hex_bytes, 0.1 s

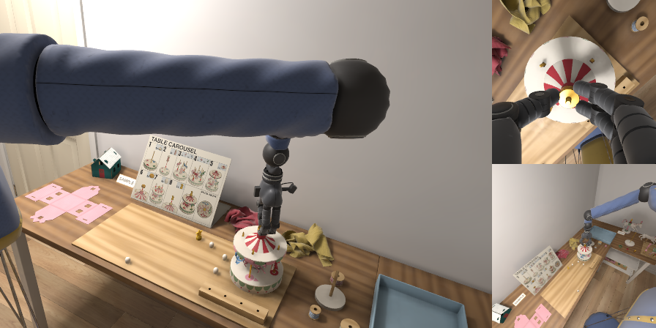R 126 666 877, 0 100 -1, 21 -1 -98, 19, tips 0 -31 176, 15 8 177, -15 13 177. Base. Camera 1645, 4 45 89, 100 -10 0

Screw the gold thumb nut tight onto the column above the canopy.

7F08058027FF809A49F83800800800800800800800800800800800800
